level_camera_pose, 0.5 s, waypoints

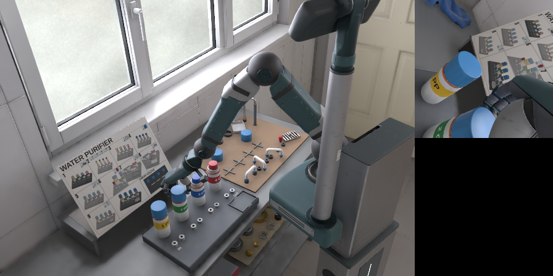R -173 1003 1098, -1 99 15, -100 0 -3, 52, tips 15 11 124, 21 78 125, 4 78 125. Base. Camera 1166, -4 57 82, 100 6 0
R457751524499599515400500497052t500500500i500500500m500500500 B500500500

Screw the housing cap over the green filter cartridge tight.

R457751524500599511400500503033t503540489i499473493m500484496
